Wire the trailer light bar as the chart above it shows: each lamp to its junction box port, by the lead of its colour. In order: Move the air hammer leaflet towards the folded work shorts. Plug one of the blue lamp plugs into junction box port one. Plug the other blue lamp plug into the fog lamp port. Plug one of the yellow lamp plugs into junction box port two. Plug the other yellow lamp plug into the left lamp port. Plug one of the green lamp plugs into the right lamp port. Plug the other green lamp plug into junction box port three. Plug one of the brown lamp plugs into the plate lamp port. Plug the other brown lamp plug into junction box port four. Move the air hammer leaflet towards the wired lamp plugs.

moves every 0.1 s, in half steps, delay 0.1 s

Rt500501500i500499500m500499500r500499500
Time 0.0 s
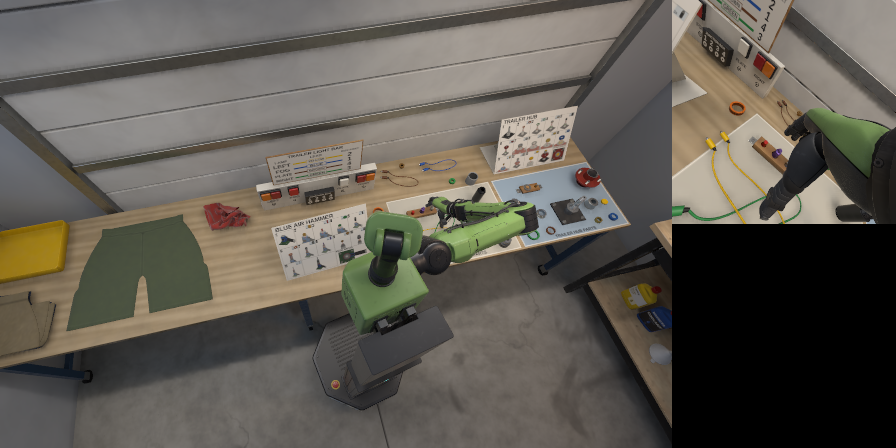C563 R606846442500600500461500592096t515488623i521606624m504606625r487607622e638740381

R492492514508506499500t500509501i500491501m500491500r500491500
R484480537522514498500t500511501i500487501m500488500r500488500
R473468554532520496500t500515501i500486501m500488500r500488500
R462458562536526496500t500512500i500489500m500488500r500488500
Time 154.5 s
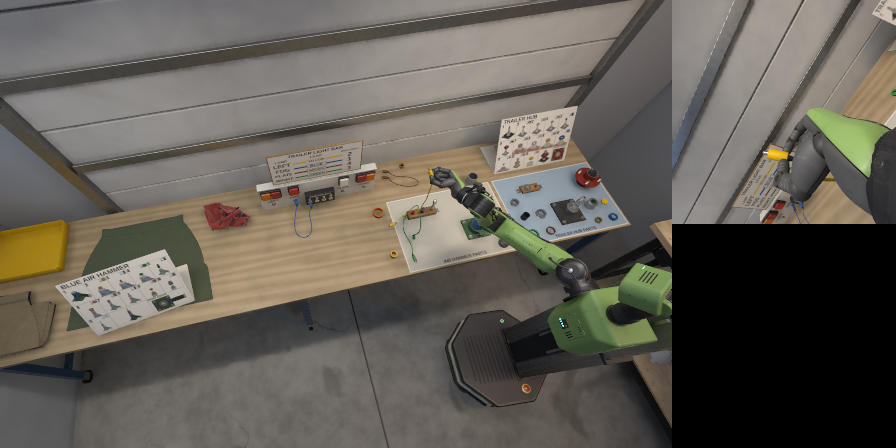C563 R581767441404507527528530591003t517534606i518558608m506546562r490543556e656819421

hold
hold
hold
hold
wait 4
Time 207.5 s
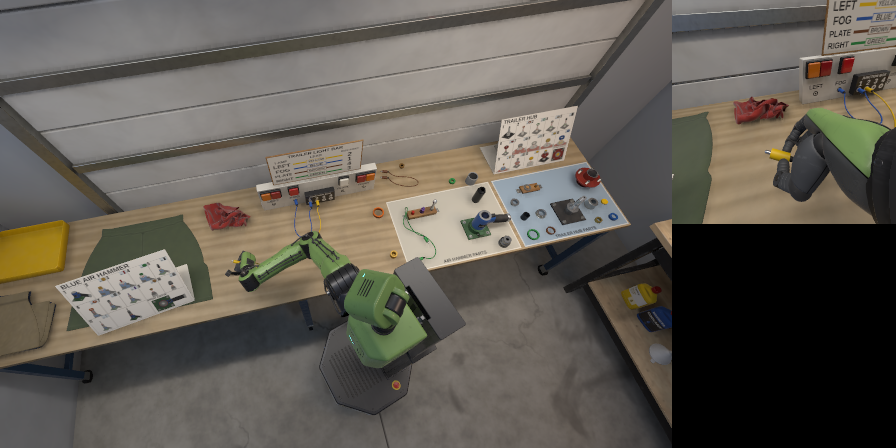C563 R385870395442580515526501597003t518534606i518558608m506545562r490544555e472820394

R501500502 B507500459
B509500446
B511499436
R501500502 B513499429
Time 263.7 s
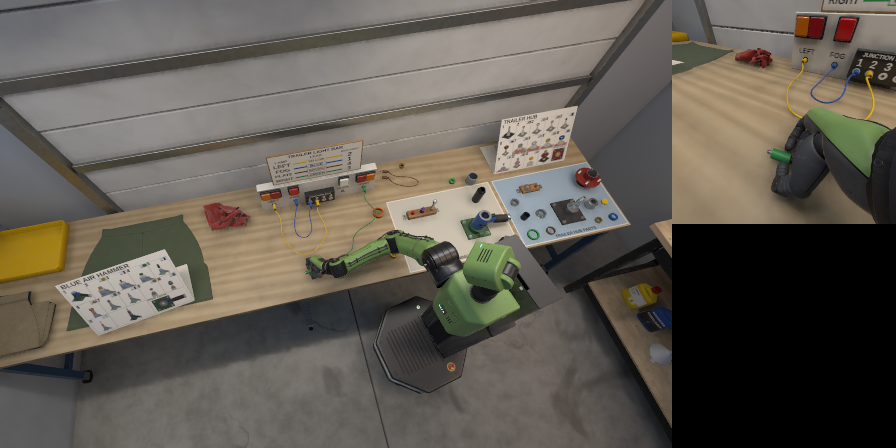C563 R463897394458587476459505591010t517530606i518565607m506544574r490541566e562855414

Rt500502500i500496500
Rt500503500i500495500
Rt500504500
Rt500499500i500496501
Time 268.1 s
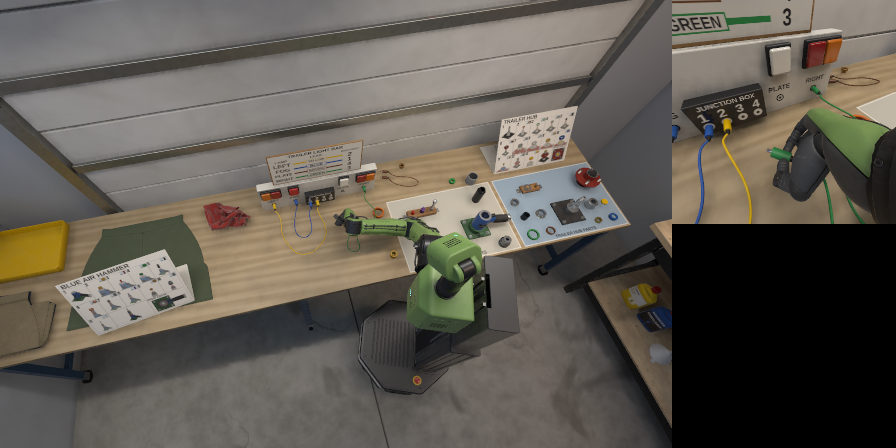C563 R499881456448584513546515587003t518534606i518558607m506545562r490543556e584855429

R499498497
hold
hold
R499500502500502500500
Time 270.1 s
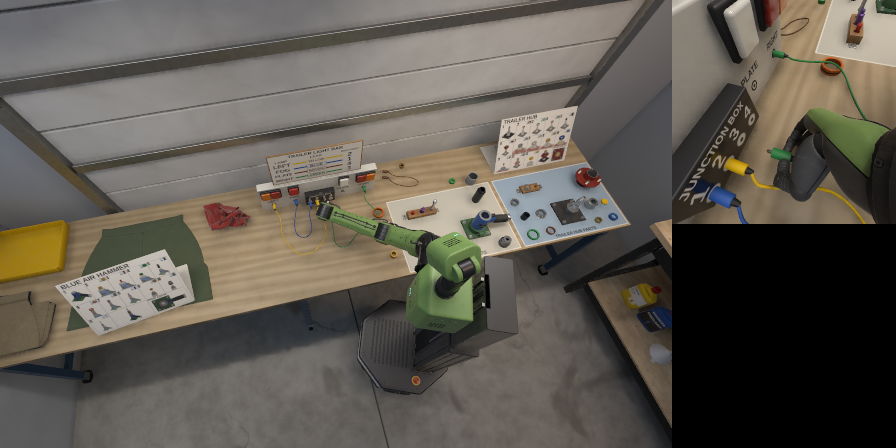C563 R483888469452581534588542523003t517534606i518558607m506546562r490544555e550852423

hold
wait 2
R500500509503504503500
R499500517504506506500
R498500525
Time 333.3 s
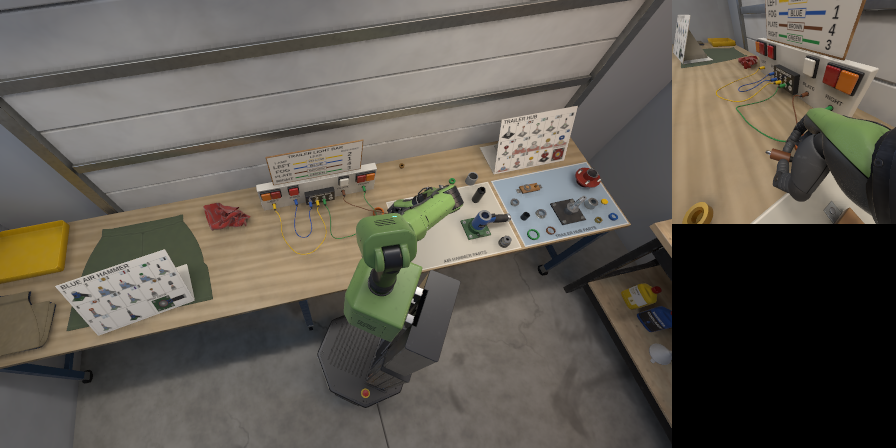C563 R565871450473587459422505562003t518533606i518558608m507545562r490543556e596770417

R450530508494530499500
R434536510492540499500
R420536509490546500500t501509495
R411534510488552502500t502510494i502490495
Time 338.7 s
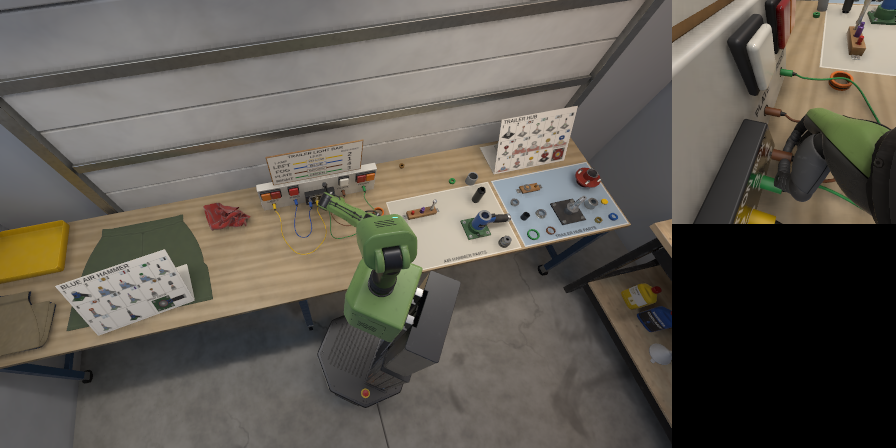C563 R489887484459582541591537516003t517534605i518558607m507545563r490543556e531810411

Ri504483490
hold
hold
hold
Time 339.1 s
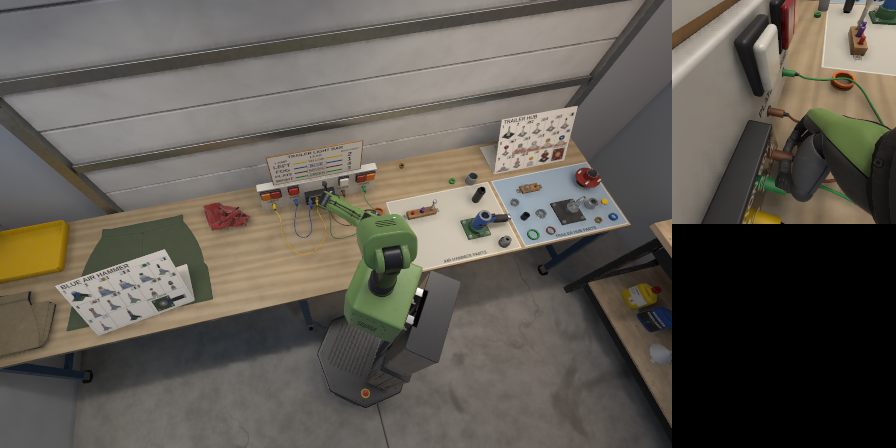C563 R489887485459582541591538516002t516535605i518558607m507545563r490543556e530810412

hold
R497498508500500500500
R500500502t505512494i503487492
R500502502t501504498i501495498
R498500502t499499500i500501500
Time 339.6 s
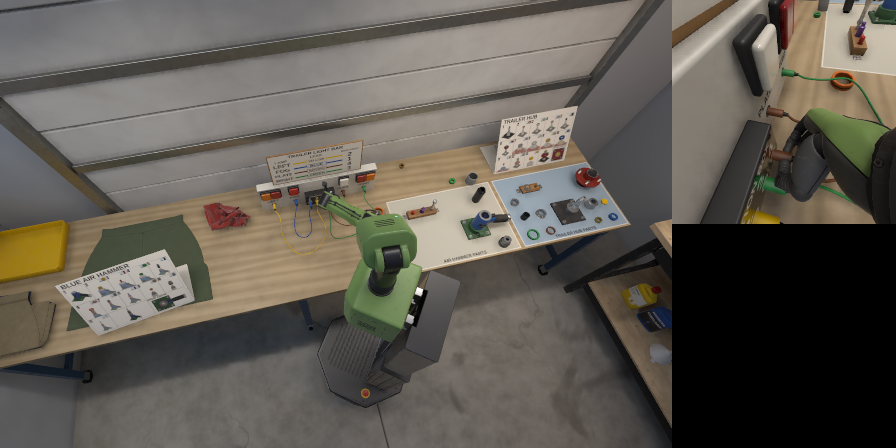C563 R489888485459582541591538516002t517534606i518558607m507545563r490543556e530810412

Rt499498500i500502500
Rt500496501i500503500
Rt500495501i499504500
Rt500492500i498509500m500499505r500498504
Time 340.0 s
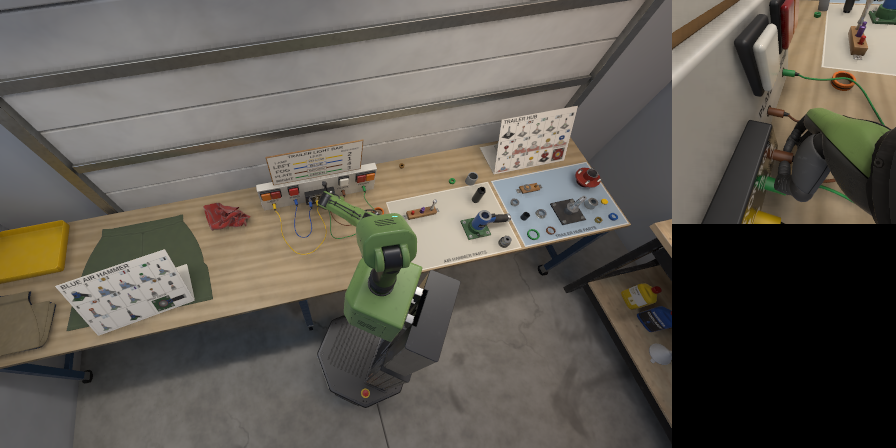C563 R489887485459582541591538516007t516531606i518561608m507545563r490543556e530810412

Rt501495500i499507500m500498507r500497506
Rm500498507r500497507
Ri500502500m500500506r500499506
Rm500500505
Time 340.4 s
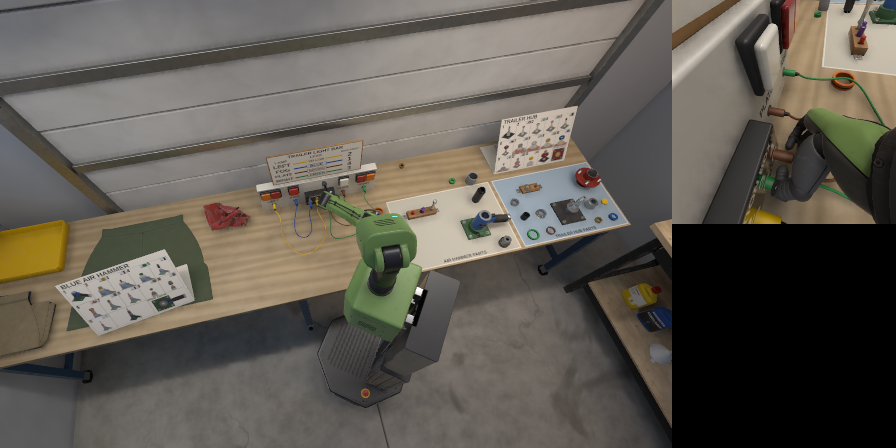C563 R489887485459582541591538516016t516525606i517568608m507543570r490540562e530810412

Rr500501503
hold
hold
R510486489499500496500m499501501
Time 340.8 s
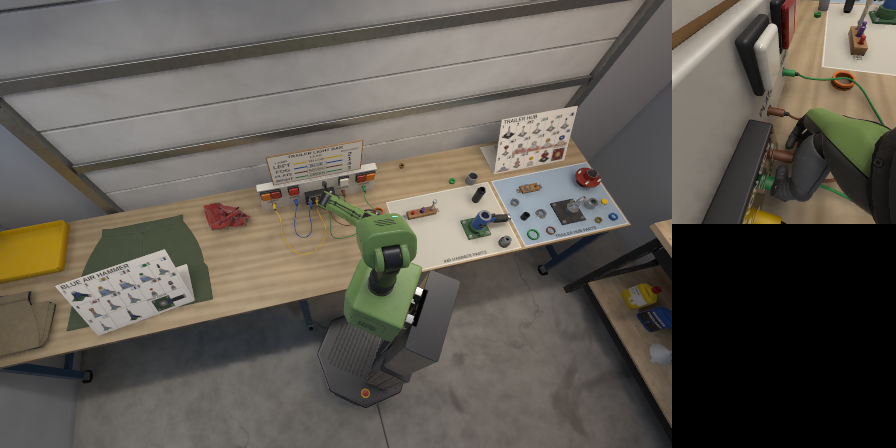C563 R489887485459582541591538516016t517525607i517569608m507543574r490540566e530810412

R518472477499500492500
R523464459500496488500
R521462445498492488500i500499500
R502460434496486489500
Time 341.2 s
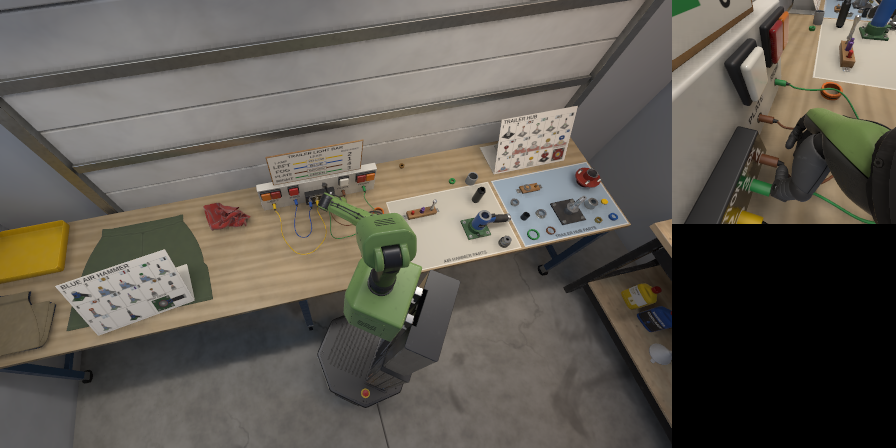C563 R493882479464585539593531517017t517525607i517570608m506544574r490540566e537811410

R478458432491478491500
R451452436489468492500
R434446443489462494500
R428442446488458496500
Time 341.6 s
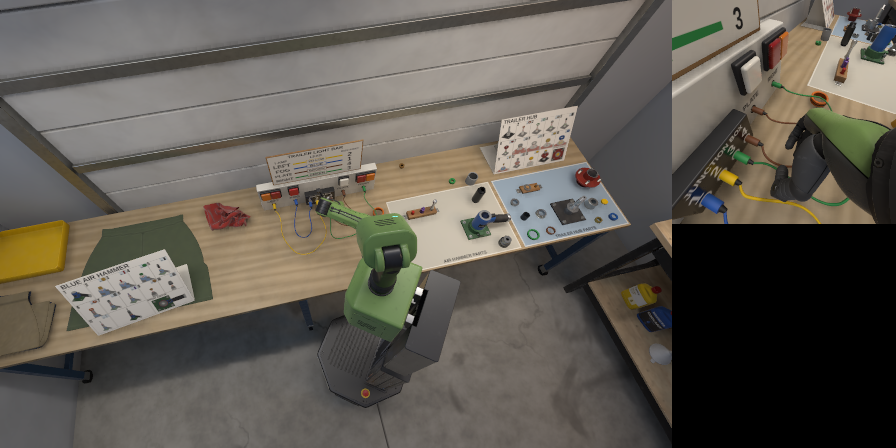C563 R487872465463589528591527532016t517525607i517569608m506544574r490540566e544814406

R430440444488458496500
R436436441488458496500
R444434443490458496500
R452436444492458497500
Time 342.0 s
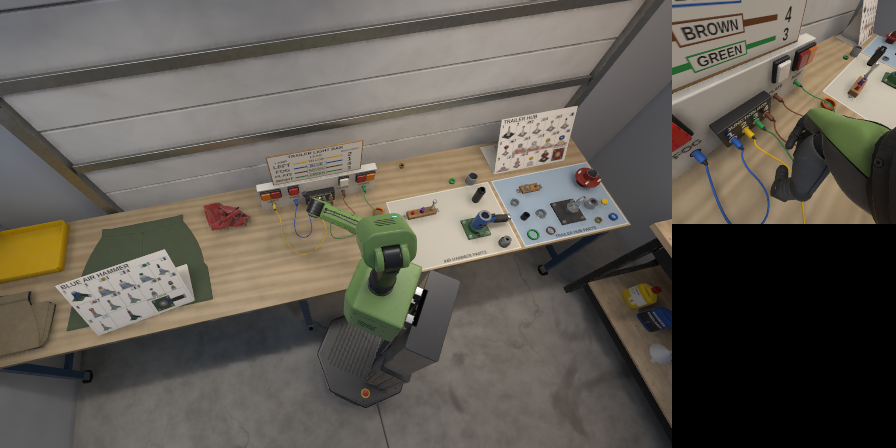C563 R473859453461592509578528556016t517525607i517569608m506544574r490540566e540815403

R460440447494462497500
R469446451494466497500
R478454460496472497500
R486474475498482498500
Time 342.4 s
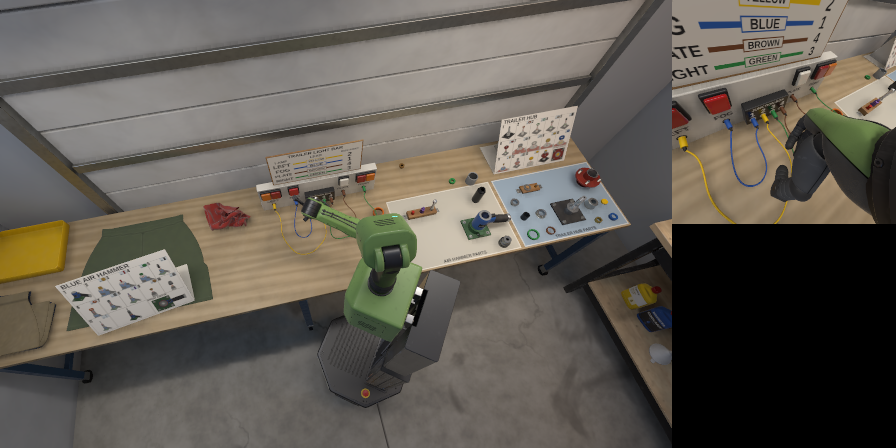C563 R466847442463593495561529574016t517525607i517569608m506544574r490540566e536817401

R493492491
hold
hold
hold
R498500498
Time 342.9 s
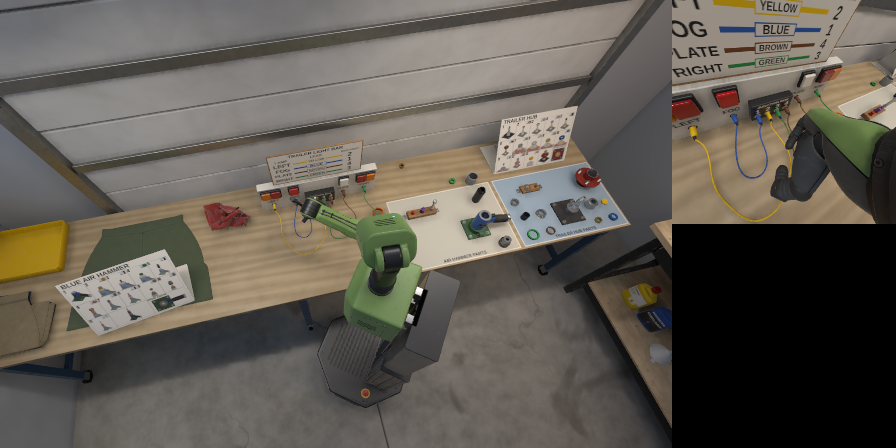C563 R465845440463593492557529577016t517525607i517569608m506544574r490540566e534817400

R498500498500500500500
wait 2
R500498500
R500488500e500490500
R500472500e500474500
R500458500e500460500
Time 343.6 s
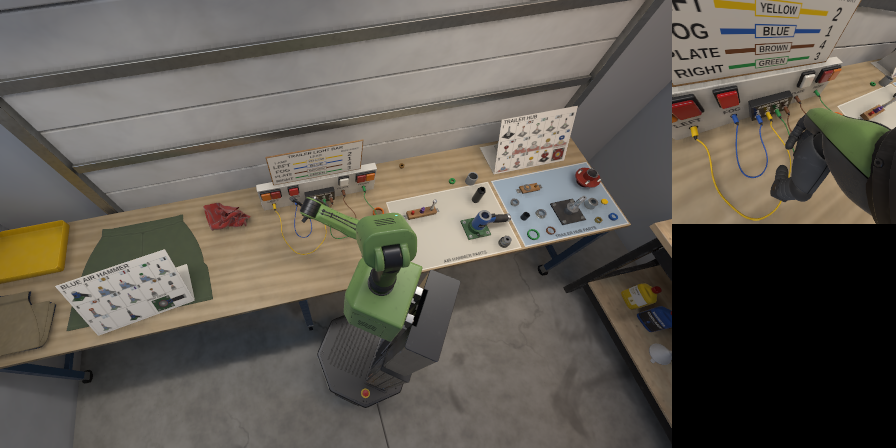C563 R465844439463593492557529577016t517525607i517569608m506544574r490540566e534816400

R500452500e500456500
R500456500e500456500
R500468500e502460498
R500484500e503478496
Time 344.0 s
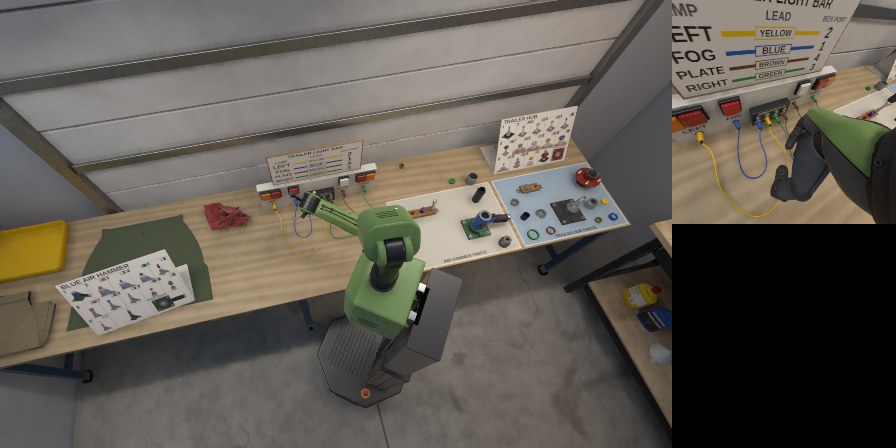C563 R465834439463593492557529577016t517525607i517569608m506544574r490540566e534807400

hold
hold
hold
hold
B497500500
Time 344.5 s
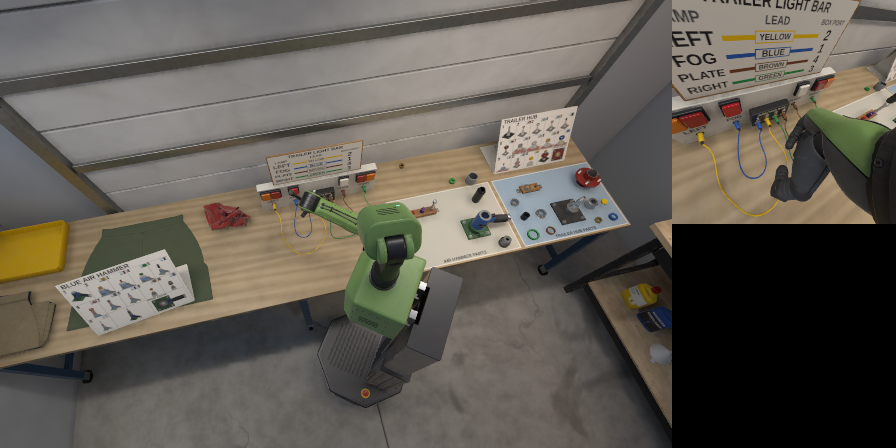C563 R465832440463593492557529577016t517525607i517569608m506544574r490540566e534805400

B488500500
B474500500
B460500500
B449500499
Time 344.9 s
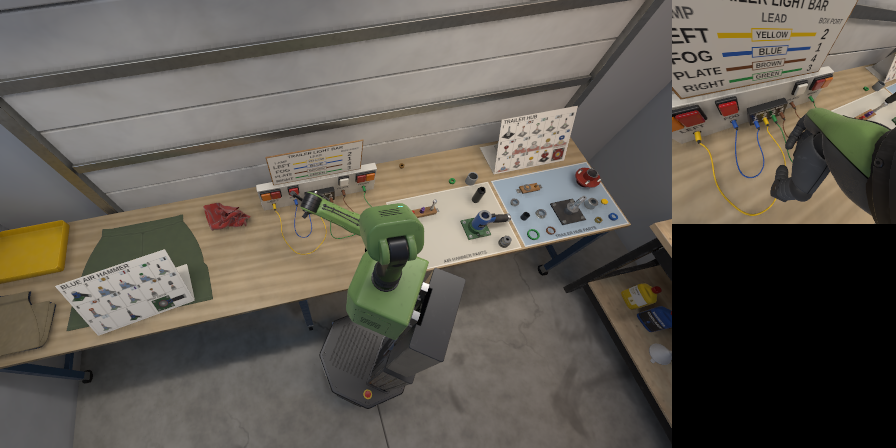C563 R468833438464593492557529577016t517525607i517569608m506544574r490540566e539805398

B442500499
B438500499
B439500500
B445500500
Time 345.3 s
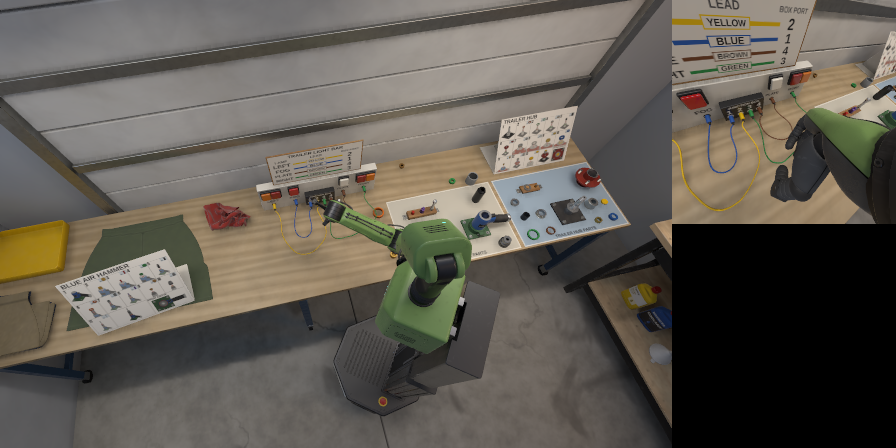C563 R491832428463593492557529577016t517525607i517569608m506544574r490540566e560805389

B454500500
B466500500
B480500500
B494500502
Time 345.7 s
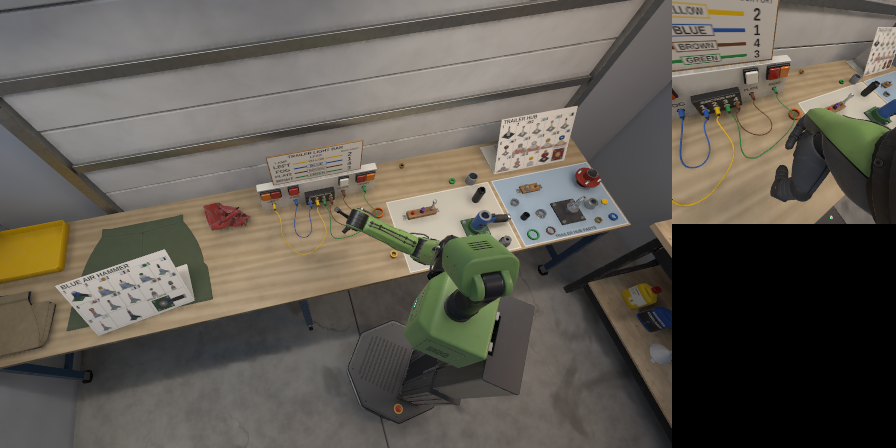C563 R510832420463593492557529577016t517525607i517569608m506544574r490540566e578805381

B502500508
B505500518
B506500529
R501498496 B507500539
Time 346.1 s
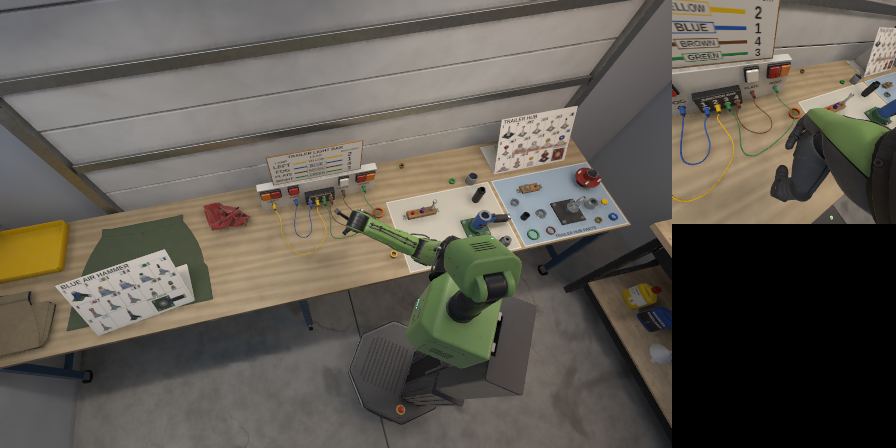C563 R509832419463593492556529578016t517525607i517569608m506544574r490540566e577805380

B509501548
R497500497500500500500 B511501556
B512501563
B513501569
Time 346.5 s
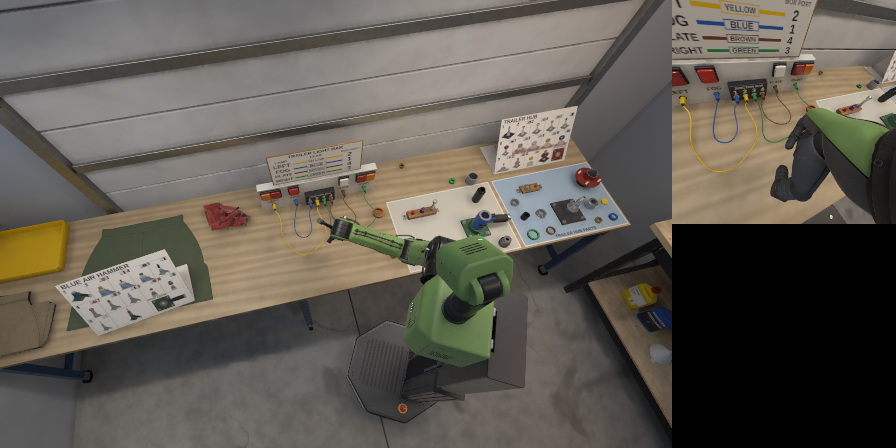C563 R492832410464593487546529584016t517525607i517569608m506544574r490540566e563805380

B515501574
B516501578
B516501581
R498500499 B516501584
